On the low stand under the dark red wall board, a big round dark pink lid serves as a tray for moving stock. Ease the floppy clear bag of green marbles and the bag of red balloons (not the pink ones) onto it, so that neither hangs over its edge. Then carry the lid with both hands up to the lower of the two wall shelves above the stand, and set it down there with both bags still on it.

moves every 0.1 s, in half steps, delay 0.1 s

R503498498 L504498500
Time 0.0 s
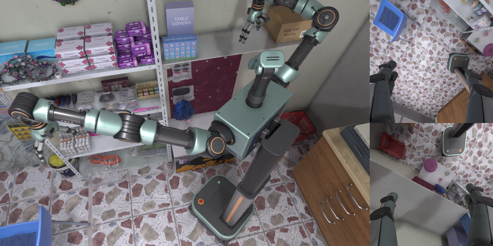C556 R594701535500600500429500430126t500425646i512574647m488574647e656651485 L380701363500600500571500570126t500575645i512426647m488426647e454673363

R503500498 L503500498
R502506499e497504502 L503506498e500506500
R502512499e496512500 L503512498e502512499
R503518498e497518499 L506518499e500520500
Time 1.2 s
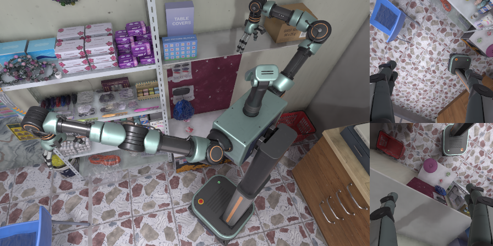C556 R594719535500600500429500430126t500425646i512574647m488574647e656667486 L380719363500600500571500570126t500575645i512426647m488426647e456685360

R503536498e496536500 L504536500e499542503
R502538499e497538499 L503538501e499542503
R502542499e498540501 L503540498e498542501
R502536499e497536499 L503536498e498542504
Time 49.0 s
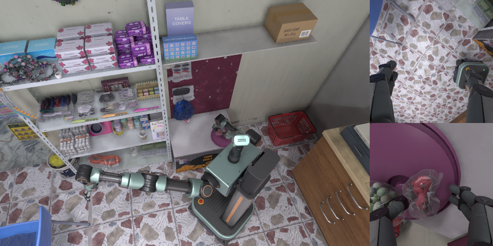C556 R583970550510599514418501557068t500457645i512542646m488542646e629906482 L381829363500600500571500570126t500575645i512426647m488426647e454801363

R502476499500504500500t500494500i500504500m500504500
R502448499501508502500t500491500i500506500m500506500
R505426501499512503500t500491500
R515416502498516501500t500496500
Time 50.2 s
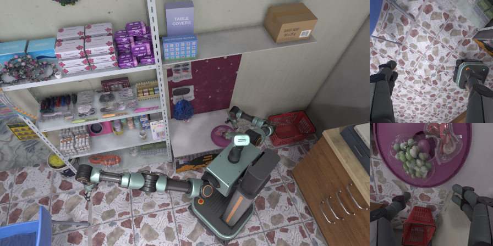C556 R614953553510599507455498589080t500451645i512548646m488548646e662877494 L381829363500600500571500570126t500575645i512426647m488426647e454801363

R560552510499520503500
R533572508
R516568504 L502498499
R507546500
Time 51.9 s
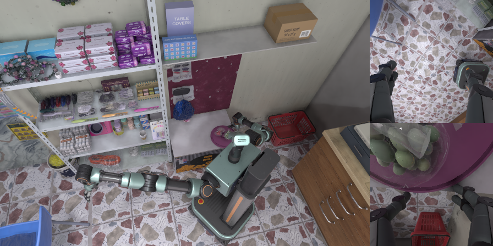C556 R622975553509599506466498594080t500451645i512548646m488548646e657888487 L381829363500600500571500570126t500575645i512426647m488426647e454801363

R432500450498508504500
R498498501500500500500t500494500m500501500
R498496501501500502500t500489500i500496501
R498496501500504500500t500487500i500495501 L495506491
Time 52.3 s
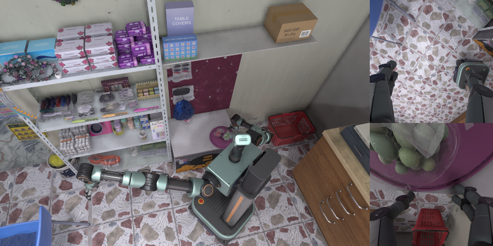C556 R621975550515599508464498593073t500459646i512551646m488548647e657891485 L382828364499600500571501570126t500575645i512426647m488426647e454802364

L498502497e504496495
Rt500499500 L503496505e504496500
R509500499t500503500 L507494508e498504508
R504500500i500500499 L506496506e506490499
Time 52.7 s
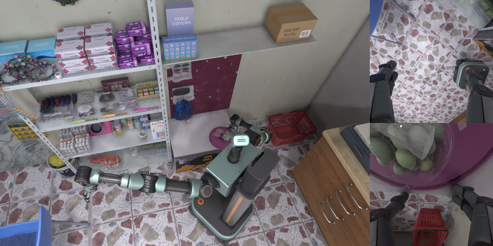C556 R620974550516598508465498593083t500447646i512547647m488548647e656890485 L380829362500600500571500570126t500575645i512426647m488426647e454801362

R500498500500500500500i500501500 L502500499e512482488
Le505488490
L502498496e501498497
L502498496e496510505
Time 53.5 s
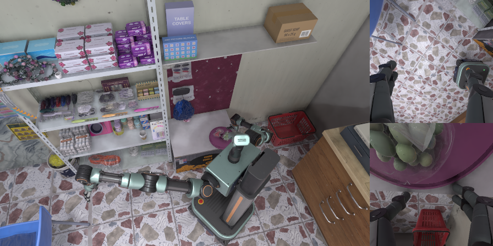C556 R621974550514599507466498594081t500450646i512548647m488548647e657889486 L381829363500600500571500570126t500575645i512426647m488426647e455800362

R500496500499502505500
R500496500499502505500
R493498497499502505500
R485498495
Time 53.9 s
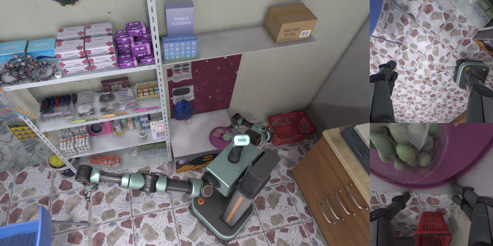C556 R620974550510599506468498595081t500450646i512548647m488548647e658888486 L381829362500600500571500570126t500575645i512426647m488426647e454801362

R479498492
R475500489
R471502487
R469504484500502500500
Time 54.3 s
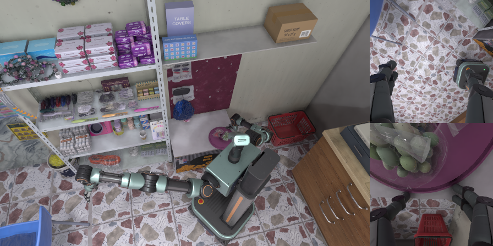C556 R616974548509599505468498595081t500450646i512548647m488548647e657890486 L381829362500600500571500570126t500575645i512426647m488426647e454801362

R462506472500506500500i500500499
R452506459501508502500 L503498501
R445504452499510503500
R443504448498512501500i500499500
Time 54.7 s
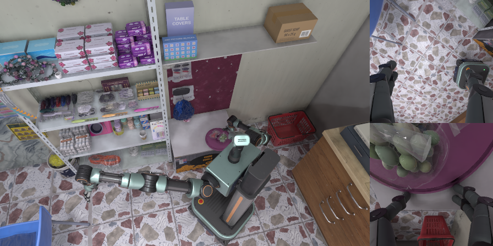C556 R608974543509599506471497596081t500451645i512550646m488548647e653895482 L381829362500600500571500570126t500575645i512426647m488426647e454801362

R439504450500514500500
R437504450500512500500i500498501
R438504451500512500500t500499500 L502498499
R436504452501512502500i500497501 Le501498497
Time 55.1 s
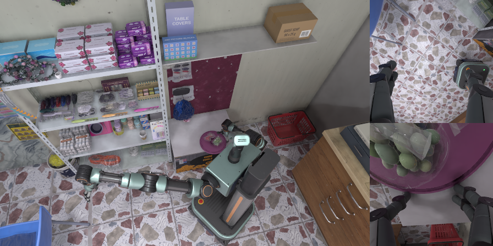C556 R595974533510599504480498598081t500451645i512550646m488548647e645903475 L381829363500600500571500570126t500575645i512426647m488426647e454801362

R435504455501512502500t500498500
R435504455498512501500
R434504456498512501500i500497500
R434504456500512500500i500496500
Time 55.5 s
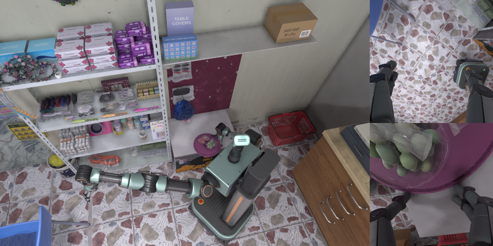C556 R582974523510599504489497599081t500451645i512550647m488548647e633910466 L381829362500600500571500570126t500575645i512426647m488426647e454800362

R433504459500510500500t500498500
R434504461500510500500
R443502467500508500500
R450502472498506501500
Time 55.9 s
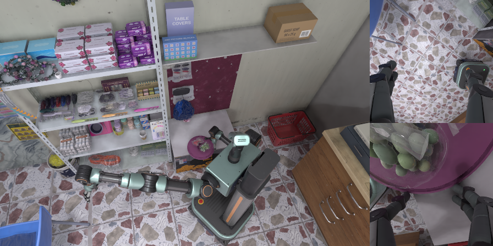C556 R567974515510599503497497600081t500450645i512549646m488548647e618914457 L381829362500600500571500570126t500575645i512426647m488426647e454801362

R469502484
hold
hold
R501504497
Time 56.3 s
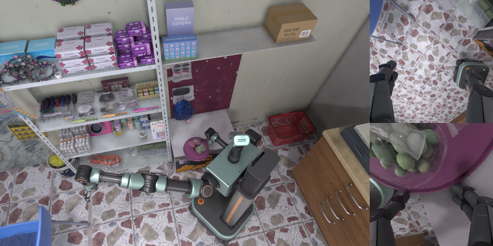C556 R560974511510599502499498600081t500449645i512548646m488548647e611915454 L380829362500600500571500570126t500575645i512426647m488426647e454801362

Rt500500501
hold
Rt500501500
Rt500501500
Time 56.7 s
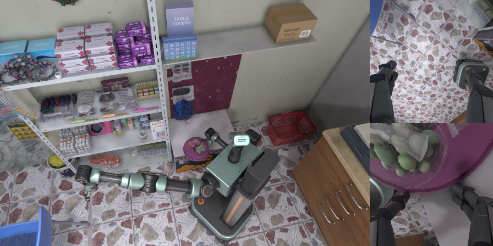C556 R560974511510599502499498600081t500450646i512548647m488548647e610915454 L381829362500600500571500570126t500575645i512426647m488426647e454801362

hold
hold
L504498500
L506500494502498499500
Ri500498501 L507502481503496498500
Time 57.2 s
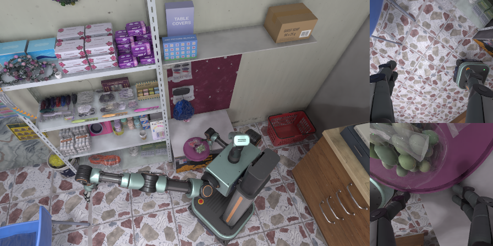C556 R560974511510599502499498600081t500450646i512548646m488548647e610915454 L381829362500600500571500570126t500575645i512426647m488426647e454800362

L509508469507492496500
Rt500501500 L513514459509490495500
L517520450512486493500
Ri500498500 L522526444515484491500
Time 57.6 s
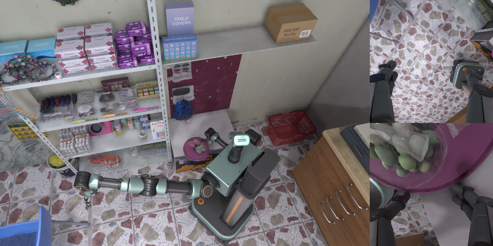C556 R560974511510599502499498600081t500450646i512548647m488548647e610915454 L382831356503600505567495574126t500575645i512426647m488426647e455799356

L525536438518482487500
Rt500501500 L529546440520482483500
L534556444524484481500
L539564453528484481500
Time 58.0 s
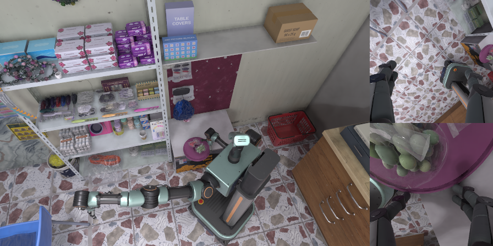C556 R560974511510599502499498600081t500450646i512549647m488548647e610915454 L387839344511598519556478580126t500575645i512426647m488426647e457802342

Ri500498500 L542570465530484480500
L544574480529488478500
L547580497530492477500
L549580515532496476500
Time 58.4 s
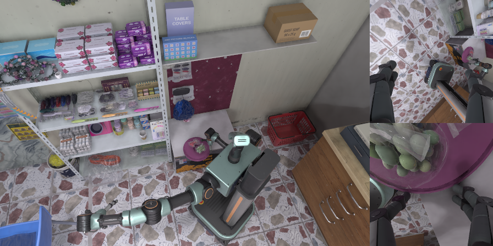C556 R560974511510600502499498600081t500450645i512549647m488548647e610915454 L396855336523588541542453578126t500575645i512426647m488426647e460811326

L547574535533498478500
L547568554539500479500
Ri500498500 L543554567541504480500
L545542578541506480500e509582480
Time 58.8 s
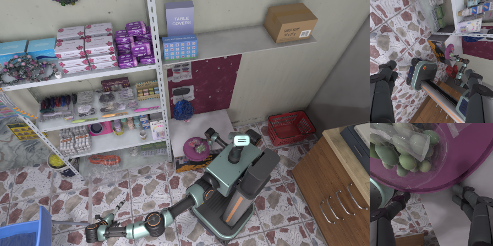C556 R560974511510599502499498600081t500450645i512548647m488548647e610915454 L405872344535569563530428563126t500575645i512426647m488426647e464827315

L543530582539508483500e509592492
L538518582538510486500
L538510582534510486500
L536500574529510487500
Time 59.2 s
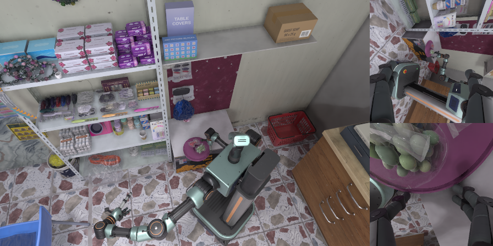C556 R560974511510599502499498600081t500450645i512548646m488548647e610915454 L414879362548542577522409536126t500575645i512426647m488426647e466845313

L533494566527510491500
L528492558524510493500
L525490548519508493500
L519488540516508495500
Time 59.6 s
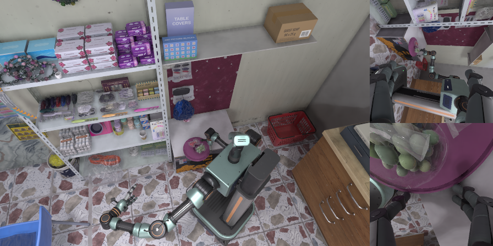C556 R560974511510599502499498600081t500450645i512548646m488548647e610915454 L421878377556522580516402515126t500575645i512426647m488426647e466856316

L514490527511506498500
L508494514506502499500
Rt500502500
hold
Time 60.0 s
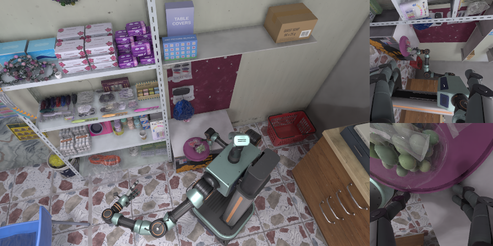C556 R560974511510599502499498600081t500450645i512548646m488548647e610915454 L424876383560513579514401506126t500575645i512426647m488426647e466861319

hold
hold
L503496501
L504496500
L504496500
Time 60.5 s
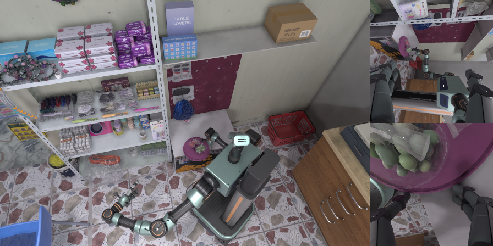C556 R560974511510599502499498600080t500451645i512548646m488548647e610915454 L424876383560513579514401506126t500575645i512426647m488426647e466861319

hold
hold
R505486501507496503500t500505500i500495500m500496500 L502518508501498502500t500496500i500504500m500504500
R507466503510492505500t500512500i500487500m500488500 L502542515503498501500t500488500i500512500m500512500
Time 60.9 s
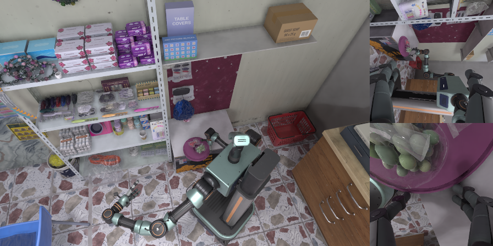C556 R560974511509600503499497600080t500451645i512548646m488548647e610915454 L424876383560513579514401506126t500575645i512426647m488426647e466861318

R507448503514488508500i500488500m500488500 L503564524506496499500t500488500i500512500m500512500
R506438506518486510500t500508500i500488500m500488500 L505580535509496499500t500490500i500511500m500511500
R506434506522484513500t500511500i500488500m500488500 L511590545508496498500t500493500i500511500m500511500
R504436507523482514500t500511500i500489500m500489500 L517588551507498496500t500495500i500511500m500511500
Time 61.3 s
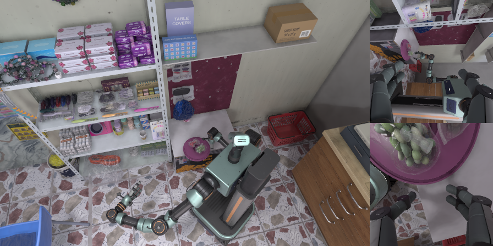C556 R561962513502599516490485598054t500463645i512534647m488535647e615915449 L425892390558508581513401501103t500561646i512441647m488441647e467871325

R503438505523482514500t500505499i500496499m500496499 L524584558506500494500t500495500i500511500m500511500
R502442503523482514500t500515496i500488497m500488497 L529580564506500494500t500494500i500511500m500511500
R499448503523482514500t500503500i500498500m500498500 L535572565504502495500t500492500i500511500m500511500
R498450501523480514500t500510498i500492499m500492499 L540568569503504493500t500491500i500511500m500511500
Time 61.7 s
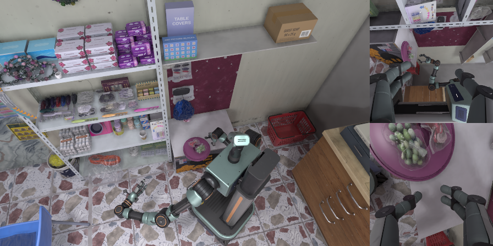C556 R561949514488594532480466592029t500477644i512523645m488523645e623914443 L430911403558501581508400496082t500554646i512455647m488455647e470885338

R497456499523482514500t500496502i500503502m500502502 L544562572505506492500t500491500i500512500m500512500
R496460498523482514500i500503501 L550556575505506492500t500491500i500512500m500512500
R495462496523482514500 L555550575503508493500t500491500i500512500m500512500
R496466493523482514500m500502500 L558546572502508492500t500492500i500506500m500506500
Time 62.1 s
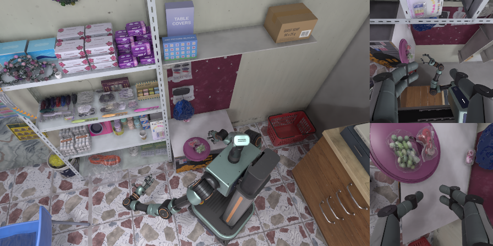C556 R559939514473585545471448581031t500475645i512524646m488524647e631912438 L440924419562495578502400492057t500543646i512468647m488468647e473893353

R497472490523482514500 L562540575502510492500t500489500i500505500m500505500
R496474486523482514500 L566534574503510493500t500488500
R496478481523482514500 L571528574503512493500t500497499i500504499m500504499
R496480479523482514500 L574526572502512492500t500490497i500509498m500509498
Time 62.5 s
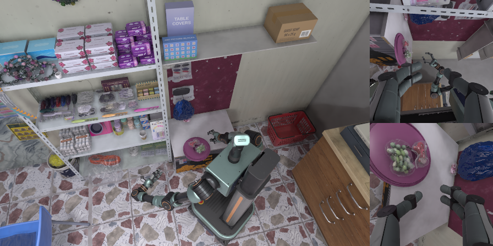C556 R558932512457573553467432566034t500474645i512525646m488525647e640908430 L454933436567488573495401489039t500530646i512475647m488475647e478898366

R496482474523482514500 L578520570505514492500t500496500i500500499m500500499
R497486472524482516500 L580516566503514493500i500497500m500497500
R498490466524480516500 L583510567503516493500i500496501m500496501
R499492461523480514500 L586508565503516493500
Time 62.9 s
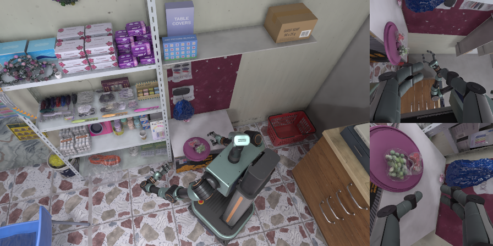C556 R556929506442558558468419548034t500474645i512525646m488525647e648901420 L472937451574482565487402488033t500526646i512476646m488476646e483900380

R500492458523482514500 L586502560503516493500
R503494454523482514500 L588498557503518493500
R503496458519484512500 L576496545504516495500
R503498463516486511500 L567494537502514496500
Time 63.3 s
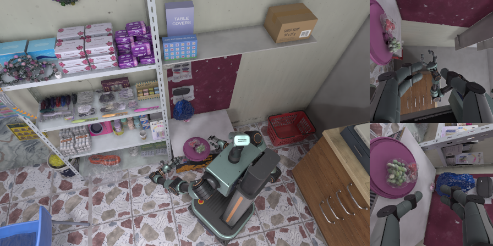C556 R556927497429542557471409530034t500474645i512525646m488525647e653892409 L491938464580476554480403487034t500526646i512475647m488475647e489900392

R503498466513488511500 L557494529502512496500
R503498470511492507500 L546494521502510496500
R504498479509494504500 L533494515
R503498489 L517496508500504500500
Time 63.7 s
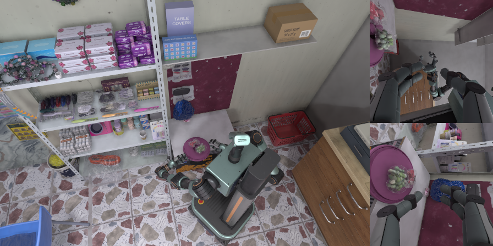C556 R557927490423532556475405519034t500474645i512525646m488525647e655886403 L502937470584473547476404487034t500526646i512475647m488475647e492897401

L504498500
hold
hold
hold
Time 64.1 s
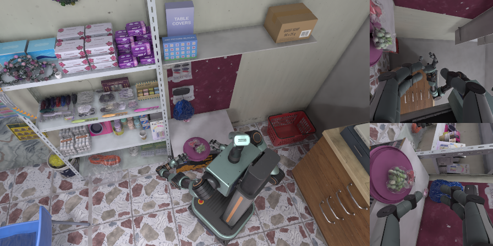C556 R557927489422531555475405518034t500474645i512525646m488525647e655885403 L503937470584473546476404487034t500526646i512475647m488475647e493897401

hold
L499498498
R499498498
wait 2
Rt500495500i500496500m500496500
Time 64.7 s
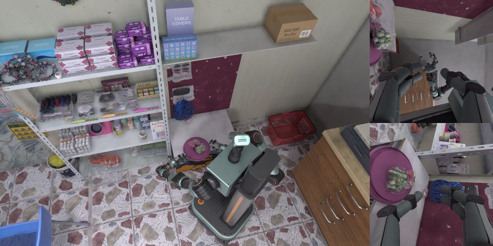C556 R557927489422531555475405518034t500474645i512525646m488525647e655885403 L503936470584473546476404487034t500526646i512475647m488475647e493897401

Rt500478501i500487498m500486498
Rt500476500i500483494m500483494
Rt500480499i500483493m500483493
Ri500484492m500483492
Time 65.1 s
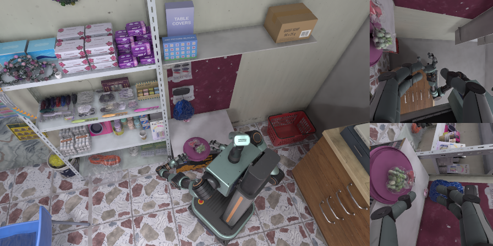C556 R557927489422531555475405518040t500457646i512514644m488514645e655885403 L503936470584473546476404487034t500526646i512475647m488475647e493897401

Ri500484491m500484491
Rt500498500i500485490m500485490
Ri500486489m500486489
Ri500487489m500487489
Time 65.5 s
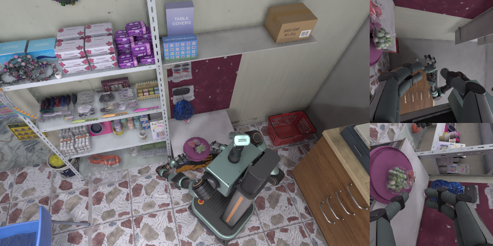C556 R557927489422531555475405518030t500447645i512494634m488494634e655885403 L503936470584473546476404487034t500526646i512475647m488475647e493897401

Ri500488488m500488488
Ri500492490m500492490
Ri500495492m500496492
R502500499i500498493m500498493 L500500500
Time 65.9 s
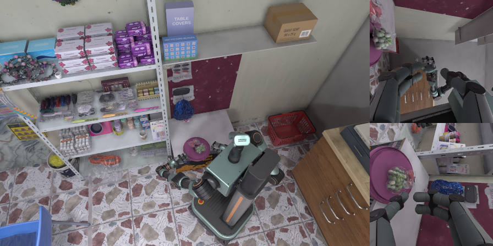C556 R557927489422531555475405518016t500447645i512480620m488480620e655885403 L503936470584473546476404487034t500526646i512475647m488475647e493897401

R502506499i500499494m500499494e499506498 L500506500e502508499
R502516499i500499494m500499494e499516498 L499514498e506526491
R501526497t500502500i500499494m500499494e499528498 L501528497e506536494
R501536497t500503500i500500494m500500494e499538498 L500536500e497534502
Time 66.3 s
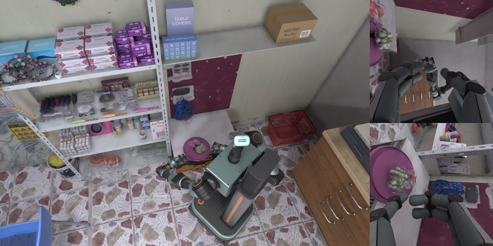C556 R557929489422531555475405518014t500446645i512478611m488478612e655887403 L503939470584473546476404487034t500526646i512475647m488475647e493899401

R500546500t500504499i500500494m500500494e497544499 L500548500e484524517
R500554500t500504499i500500494m500500494e497548502 L500554500e483524518
R500552500t500503499i500501494m500500494e498548501 L500552500e492536507
R502544499t500503499i500501494m500501494e500544500 L500546500e500542500
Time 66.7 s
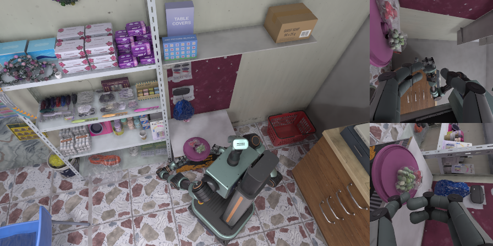C556 R557939489422531555475405518010t500451644i512477604m488477604e655897403 L503949470584473547476404487034t500526646i512475647m488475647e490905403

R502542499t500503499e500542500 L500544500e500544500
R501544497t500502499e499544498 L500546500e500544500
R501544497t500502499i500500499m500500499e499544498 L500546500e502544499
R502542499e500544500 L498544501e500544500
